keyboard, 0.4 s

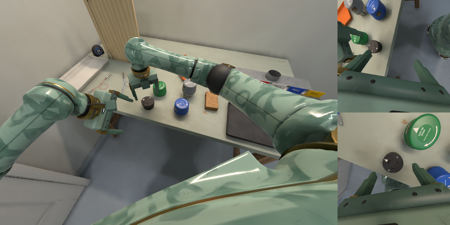R -104 436 399, 1 100 0, 93 -1 37, 92. L -163 385 246, 41 84 34, -26 47 -85, 110. Camera 527, 0 83 56, 100 0 0

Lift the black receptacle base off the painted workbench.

R> d1 f5 L> f5
